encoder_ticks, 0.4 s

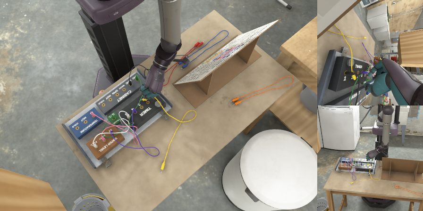R joints -11 60 -2 117 87 -49 -55, 400 -105 115, -36 -50 -79, 81 -59 0, 11, tips 14 29 124, 15 65 126, 7 44 74, -10 40 66, -21 39 59. Torso joints 862. Base. Camera 845 -332 1149, -33 21 -92, 63 77 -5
1919,2736,2029,3383,3042,1486,1421,11,14,29,124,15,65,126,7,44,74,-10,40,66,-21,39,59,862,0,0,2048

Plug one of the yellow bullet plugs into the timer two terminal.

1899,2795,2019,3373,2976,1475,1518,11,14,29,124,16,65,126,7,44,74,-10,40,65,-21,39,59,862,0,0,2048
